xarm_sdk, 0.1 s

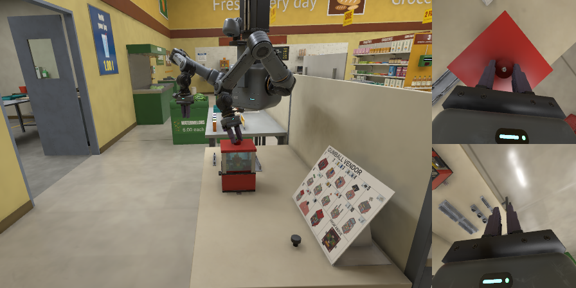R 400 -200 333, 0 0 -100, 43 -90 0, 16. L 382 193 254, 5 46 -89, 99 -11 0, 37. Base. Camera 1275 974 631, -65 -69 -32, -72 70 -3
right.set_servo_cartesian([399.8, -200.4, 332.8, 179.9, -0.2, 25.7])
right.set_gripper_position(148)
left.set_servo_cartesian([381.8, 192.9, 253.5, -179.7, -27.3, 83.5])
left.set_gripper_position(337)
base.move(0.0, 0.0, 0.0)

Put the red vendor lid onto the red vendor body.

right.set_servo_cartesian([399.9, -200.2, 332.8, 179.9, -0.2, 25.7])
left.set_servo_cartesian([381.8, 192.9, 251.5, -179.8, -27.2, 83.5])
left.set_gripper_position(247)
